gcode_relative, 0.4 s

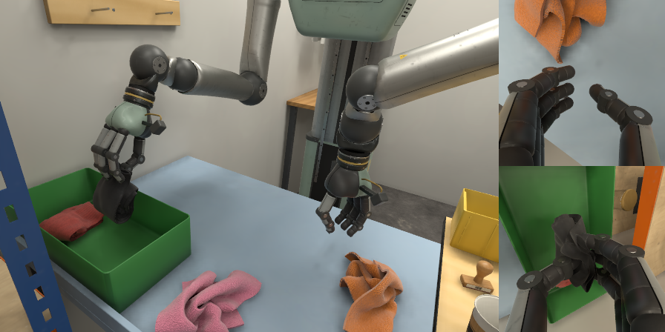R 599 -252 203, 47 0 -88, 88 0 47, 7, tips 0 -9 142, 23 4 144, 0 16 147, -23 8 145. L 351 154 108, 0 0 -100, 80 -60 0, 18, tips 0 18 145, 23 -17 147, 0 -17 146, -23 -17 147. Base. Camera 922 271 506, -76 -47 -44, -55 83 5

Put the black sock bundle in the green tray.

T1 G91 G1 X-1.1 Y0.0 Z0.7 A0.0 B0.0 C0.0 S0.0
T2 G91 G1 X-1.0 Y0.0 Z0.4 A0.0 B0.0 C0.0 S18.0
